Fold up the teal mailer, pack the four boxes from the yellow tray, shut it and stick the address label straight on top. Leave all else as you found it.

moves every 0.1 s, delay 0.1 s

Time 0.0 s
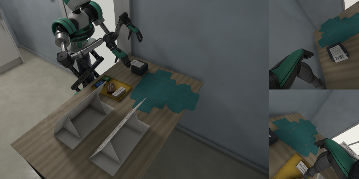C543 R471709546499600500591501459096t515488623i521606624m504606625r487607622l472604602e371690533 L494713644501600499409501541096t515512623i521394624m504394625r487393622l472396602e436732690

hold
R500495506500499501500t500503501i500499500m500499500r500498500l500499501
R501489515501498502500t500511503i500494502m500497501r500495500l500497502
R502484522501496502500t500504501i500496501m500495500r500496500
R503483523501496502500t500510502i500491502m500496500r500495500l500496502
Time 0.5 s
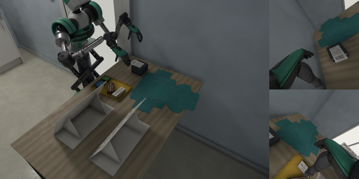C543 R471706551497600501592503462092t515495625i521602626m504603626r488602622l472602604e375689534 L494713643501600500409501541096t515512623i521394624m504394625r487393622l472396602e436732690

R503482524501496502500t500499500i500499500m500499500r500498500l500499501
R502483523501496503500t500499499i500502499m500497500r500498500l500498501
R502483523501496503500t500499499i500506498m500496500r500497500l500498501
R502483523501496503500t500502499i500504498l500498501
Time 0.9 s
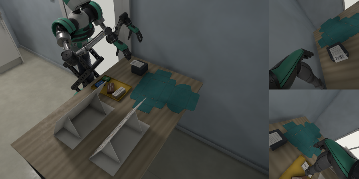C543 R472699560494600502594506467086t515496625i521595627m504599626r488599622l472598606e382687536 L494713644501600500409501541096t515512623i521394624m504394625r487393622l472396602e436732690

R503483523501497503500t500503500i500500498m500496500r500496500l500498501
R503483523501497503500t500504501i500506499m500499500r500498500l500499500
R502487518500497502500t500517501i500498500m500495500r500498500
R500494509t500501500i500500499m500498500
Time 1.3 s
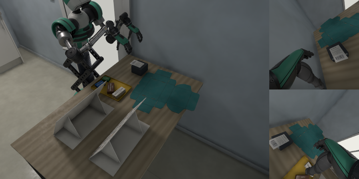C543 R473692569490599503595510472079t515503626i521598627m504596626r488596622l473594607e390684540 L494713644501600500409501541096t515512623i521394624m504394625r487393622l472396602e436732690

Rt500496499i500498499
Rt500497500i500505499m500499500
Rt501515500i500502500m500495500
Rt500498500i500506498m500500499 B500498500
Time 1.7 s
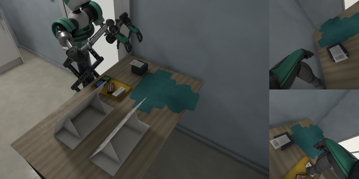C543 R473692569490599502595510472068t516510626i521595627m504591625r488595622l473593608e390684540 L494713643501600500409501541096t515512623i521394624m504394625r487393622l472396602e436732690

Rt500495499i500500499m500501500 B500494498
Rt499489499i500500498m500503500 B499488496
Ri500498499 B499482494
B499476493
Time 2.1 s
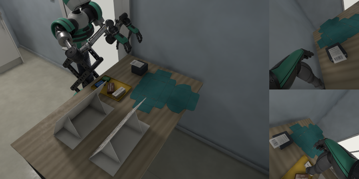C543 R470692564490599502595510471080t515500625i521594626m504594625r488595622l473593608e387684536 L492713638500600499409501542096t515512623i521394624m504394625r487393622l472396602e435732686

B498470491
B497465489
B497460488
B498455486
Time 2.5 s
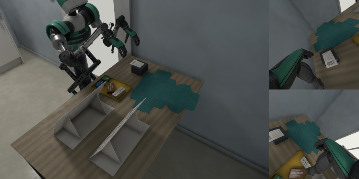C543 R461692550490599503594510468080t515499625i521594626m504594625r488595622l473593608e377684523 L485713623500600499410501544096t515512623i521394624m504394625r487393622l472396602e429732671

L499499499 B497450485
B497447484
B496444483
B496441482
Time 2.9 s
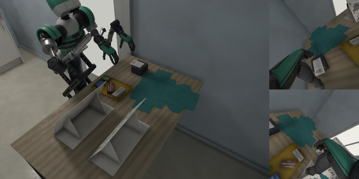C543 R444692523490599503593510464080t515499625i521594626m504594625r488595622l473593608e361684504 L472713595500600499413501549096t515512623i521394624m504394625r487393622l472396602e420732650

B496439481
B496437481
B495437481
B495437481
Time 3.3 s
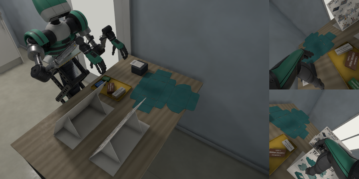C543 R427692500490599504591510459080t515499625i521594626m504594625r488595622l473593608e340684482 L458713571500600499415501553096t515512623i521394624m504394625r487393622l472396602e407732625

B496438481
B496438481
B496440482
B496443482
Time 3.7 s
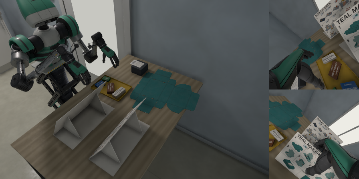C543 R406692475491599504588510454080t515499625i521594626m504594625r488595622l473593608e319684462 L441713544500600499418501557096t515512623i521394624m504394625r487393622l472396602e393732600

B497446483
B497449485
B497453486
B497458487
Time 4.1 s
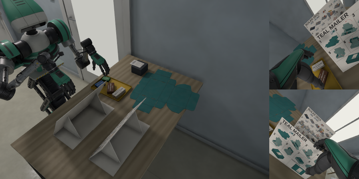C543 R388692455491599505586510451080t515499625i521594626m504594625r488595622l473593608e300684446 L426713522500600500421501561096t515512623i521394624m504394625r487393622l472396602e381732581

B498463489
B498468491
B498474492
B499480493
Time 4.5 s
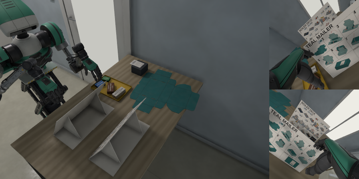C543 R375692441491599505585510448080t515499625i521594626m504594625r488595622l473593608e288684436 L415713507501600500423501563096t515512623i521394624m504394625r487393622l472396602e372732569

B500486496
B500493498
hold
hold
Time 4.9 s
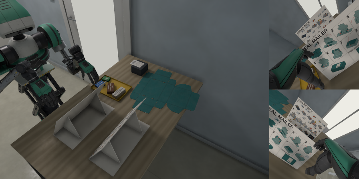C543 R373692439491599505584510447080t515499625i521594626m504594625r488595622l473593608e285684433 L413713505500600500423501564096t515512623i521394624m504394625r487393622l472396602e370732565

R501499502500500500500
hold
hold
hold
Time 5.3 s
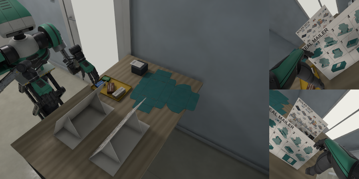C543 R373692439491599505584510447080t515499625i521594626m504594625r488595622l473593608e285684433 L413713505500600499423501564096t515512623i521394624m504394625r487393622l472396602e370732565

hold
hold
R518502508t500501500i500498500m500498500r500497500l499501500 L505503521500499500500e508502524
R536505514500499500500t500503500m500499500r500495500l500499500 L509506541e514504547
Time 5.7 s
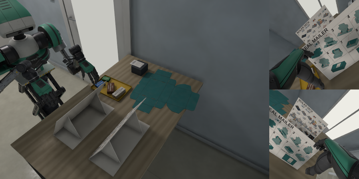C543 R377693441491599506585510448078t515500625i521593626m504593625r488593622l472593608e287684434 L414714510501600500423501563096t515512623i521394624m504394625r487393622l472396602e371732568

R547507519t501515501i500493501m500496500 L514509552500499500500e508506551
R548506520t500503500i500496500m500496500r500497500l500497501 L516510552500499501500e497507541
R547506519500499500500t500501500i500497500m500495500r500497500 L517511549500498501500
R545506517t500499499i500498499m500495500r500496500l500497501 L519513546
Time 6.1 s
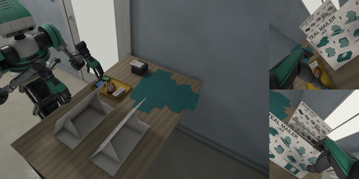C543 R394695447490599506585512449068t515506625i521588626m504589625r488589622l472590609e303682441 L420717528500600499422501562096t515512623i521394624m504394625r487393622l472396602e372735587

R543507516500499499500i500497500 L522516543501498500500
R541507516i500497500m500497500r500497500l500497500 L526519542501498500500
R536510515499499499500t500503500i500497500 L528521541
R528512512t500513500i500493500m500496500 L529521540500498500500
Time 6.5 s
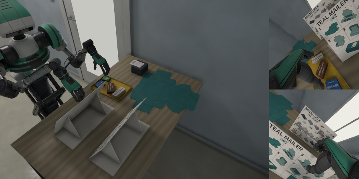C543 R411699453490599506586512450062t515508624i520585626m504585625r488586622l473587609e316679450 L431725545500600500420500561096t515512623i521394624m504394625r487393622l472396602e367737597

R516509506t500503500i500499500m500499500 L529521539
Rt500498500 L529521538501498500500
L528521538501498499500
R499499500 L526519535
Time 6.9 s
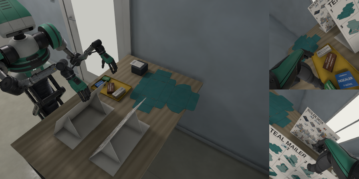C543 R415701454491599505586511450058t515510625i521583626m504584625r488585622l472586609e319679453 L443734561500600500419500559096t515512623i521394624m504394625r487393622l472396602e365736604

L517513523
L507504509500499500500
L501500501
hold
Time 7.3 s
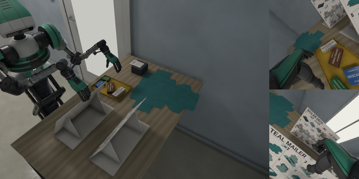C543 R415701454491599505586511450059t515510625i521584626m504584625r488585622l472586609e319679453 L448737567500600500418500558096t515512623i521394624m504394625r487393622l472396602e365736606

hold
hold
R499511501502500502500t500502500i500499500m500499500r500498500l500499500
R498522502503500505500t500508500i500496500m500498500r500496500l500497500
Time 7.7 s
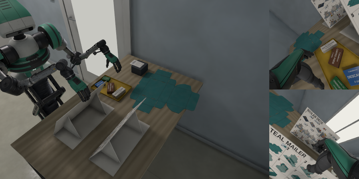C543 R414704455489599507586513450058t515510625i521583626m504583625r488584622l472586609e319680453 L448737567500600500418500557096t515512623i521394624m504394625r487393622l472396602e365736606

R498528502503500506500t499500500i501500500m500499500
R498524502503501505500t500508499i500495499m500497499r500496500l500497500
R498520501502501504500t500501500i500498500m500498500r500498500l500498500
R499516501502500503500t500505500i500497500r500496500l500496500
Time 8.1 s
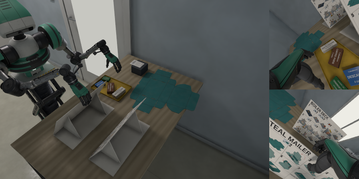C543 R413712455483598510584520450049t515516624i521579625m504581625r488580622l472582609e319683454 L448737567500600500418500557096t515512623i521394624m504394625r487393622l472396602e365736606

R499514501502500503500t501513499i500493500m500496500
R499512501t500501500i500498500m500496500
R500508500501500502500t500507499i500495500m500496500
Rt499493500i500502500m500499500
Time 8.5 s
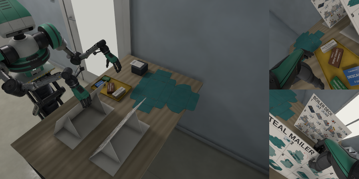C543 R413717456479597512583524450039t515522624i521575625m504577625r488577622l472579609e320685455 L448737567500600500418500557096t515512623i521394624m504394625r487393622l472396602e365736606

R500499500
Rt500500501i500497500m500497500r500497500l500497500
Rt500504500m500495500r500495500l500494500
Ri500495500r500495500
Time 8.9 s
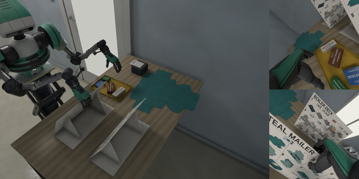C543 R413717456479597513583525451036t515522624i521572625m504573625r488574622l472575609e320685456 L448737567500600500418500557096t515512623i521394624m504394625r487393622l472396602e365736606

Rt500505500i500495500m500495500r500495500l500494500
Ri500495500m500495500r500495500l500495500
Rt500503500i500495500m500495500r500495500l500495500
Rt500504500i500495500m500495500r500495500l500495500
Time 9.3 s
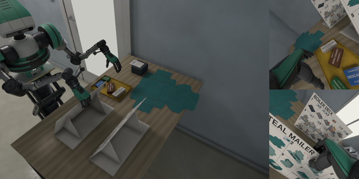C543 R413717456479597513583525451026t515526624i521566625m504567625r488568622l472569609e320685456 L448737567500600500418500557096t515512623i521394624m504394625r487393622l472396602e365736606

Rt500504500i500495500m500495500r500495500l500495500
Rt500504500i500495500m500495500r500495500l500495500
Rt500504500i500495500m500495500r500495500l500495500
Rt500505500i500495500m500495500r500495500l500495500
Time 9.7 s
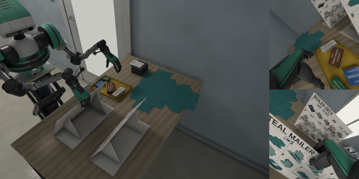C543 R413717456479597513583525451016t515530625i521561625m504562625r488562622l472563609e320685456 L448737567500600500418500557096t515512623i521394624m504394625r487393622l472396602e365736606

Rt500499500i500495500m500495500r500495500l500495500
Rt500499500i500495500m500495500r500495500l501495500
Ri500494500m500495500r500495500l501495500
Ri500494500m500495500r500495500l500495500
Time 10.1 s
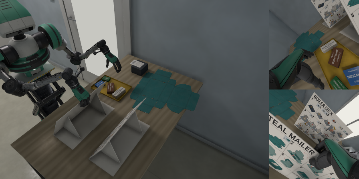C543 R413717456479597513583525451011t515529625i521554626m504555625r488556622l473557609e320685456 L448737567500600500418500557096t515512623i521394624m504394625r487393622l472396602e365736606

Rt500503500i500497500m500497500r500495500l500496500
Rt500510498i500497498m500500499r500495500l500496500
Rt501519494i499493496m500498498
Rt503527489i499490494m500496497
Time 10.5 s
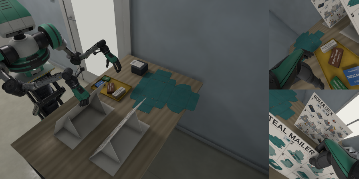C543 R413717456479597513583525451003t515532624i520548625m504552624r488550622l472552609e320685456 L448737567500600500418500557096t515512623i521394624m504394625r487393622l472396602e365736606

Rt503528488i499490493m500495497
Rt503527489i499486493m500495498r500498500l500498500
Rt503523490i500484492m500494498r501495497l501498499
Rt503523491r501494497l501497499
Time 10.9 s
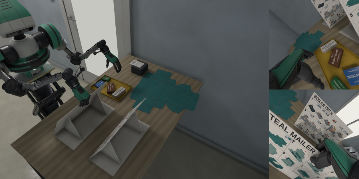C543 R413717456479597513583525451000t516537623i522550625m504550623r488549622l472551609e320685456 L448737567500600500418500557096t515512623i521394624m504394625r487393622l472396602e365736606

hold
Rr500496498
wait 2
R494496504499500499500
R488492508498500498500e490502489
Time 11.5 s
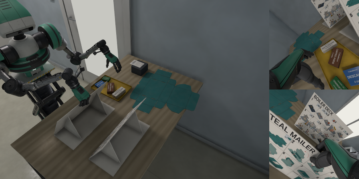C543 R413717456479597513584524451000t516537623i521549625m504549624r487548622l472550609e320685455 L448737567500600500418500557096t515512623i521394624m504394625r487393622l472396602e365736606

R484490511
R484490511499500498500
R485490510
R486490510499501499500
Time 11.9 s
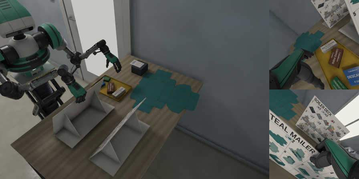C543 R406713461482598511584521451000t516537623i521550625m504549623r487548621l473549609e315687450 L448737567500600500418500558096t515512623i521394624m504394625r487393622l472396602e365736606

R485490510499501499500t501523490r501496498
R485490511499500498500
R485488510
R486485510499500499500
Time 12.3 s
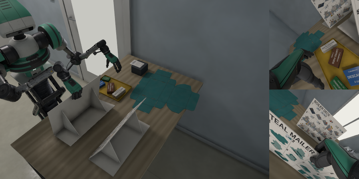C543 R401710465485598509585518450000t516537623i521550625m504549623r487547621l473549609e311688448 L448737567500600500418500557096t515512623i521394624m504394625r487393622l472396602e365736606

R491480506
R496477503
R499483501
hold
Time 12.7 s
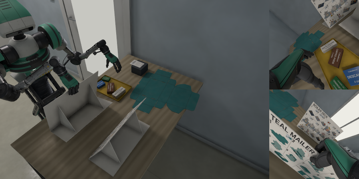C543 R398702466485599509585517450000t516537624i521550625m504549623r487547621l473549609e312685447 L448737567500600500418500557096t515512623i521394624m504394625r487393622l472396602e365736606

R500498500m501495497
hold
hold
hold
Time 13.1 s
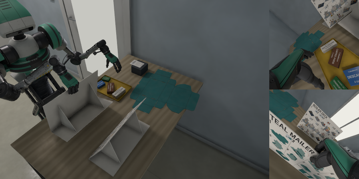C543 R398702466485598509585517450000t516537624i521550625m504549623r487547621l473549609e312685447 L448737567500600500418500557096t515512623i521394624m504394625r487393622l472396602e365736606

R497497487
R494495474t500523491i498483492
R491494466
R491494467e486495488
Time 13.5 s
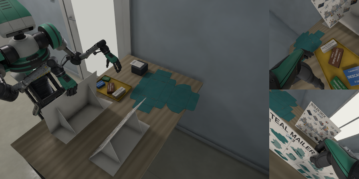C543 R396701458485598509585518450000t516537624i521549625m504549623r487547621l473549609e308685445 L448737567500600500418500557096t515512623i521394624m504394625r487393622l472396602e365736606

R492493467e486494489
R493493468
R493493468
R492494468500499500500
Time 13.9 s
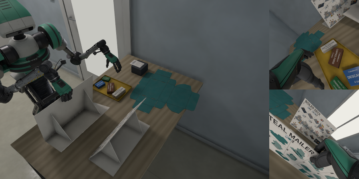C543 R393698443485598509585518450000t516536624i522549625m504549623r487547621l473549609e303683441 L448737567500600500418500557096t515512623i521394624m504394625r487393622l472396602e365736606

R492493467
R492494467
R492494467
R492493468
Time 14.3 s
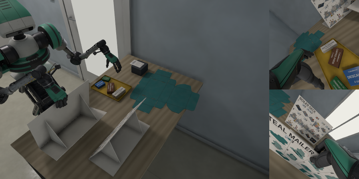C543 R390697431485598509585518451000t516536624i522549625m504549623r487547621l473549609e300681438 L448737567500600500418500557096t515512623i521394624m504394625r487393622l472396602e364736606

R492493468
R492494468
R492494467
R492494468
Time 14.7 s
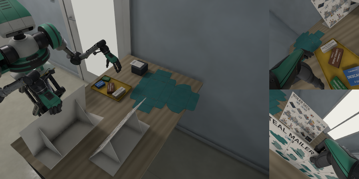C543 R386695418485598509585518450000t516536624i522549625m504549623r487547621l473549609e297679437 L448737567500600500418500557096t515512623i521394624m504394625r487393622l472396602e364736606

R493494469
R493495470
R493497471m500494497
R493500473
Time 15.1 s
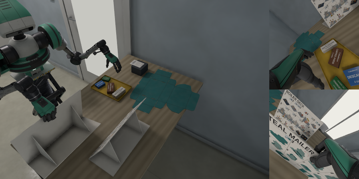C543 R383693405485598509585518450000t516536624i522549625m504549623r487547621l473549609e297676437 L448737567500600500418500557096t515512623i521394624m504394625r487393622l472396602e364736606

R495506478
R496512484
R498517491
R499519497
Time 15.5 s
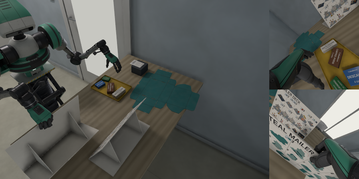C543 R382699398485598509585518450000t516536624i522549625m504548623r487547621l473549609e296677436 L448737567500600500418500557096t515512623i521394624m504394625r487393622l472396602e364736606

R499512500e494505498
R499504501
hold
hold
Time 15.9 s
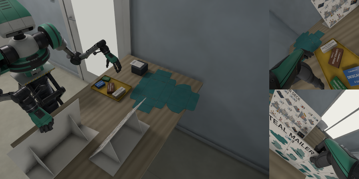C543 R381701398485598509585517450000t516536624i522549625m504548623r487547621l473549609e295678436 L448737567500600500418500557096t515512623i521394624m504394625r487393622l472396602e364736606

Rt499524490m501494496r501498499
hold
R500502500
R500509500
